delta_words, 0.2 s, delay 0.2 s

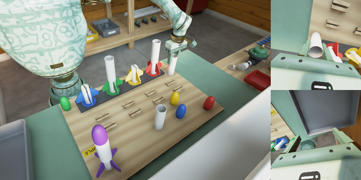R -475 371 253, 0 100 0, -90 0 -43, 110. L 207 519 736, 0 100 0, -83 0 -55, 39. Base. Camera 620, 1 71 70, 100 -1 0

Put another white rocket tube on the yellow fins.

R right 0 L right 1 up 5 tipaway 0 close 39 B500500500
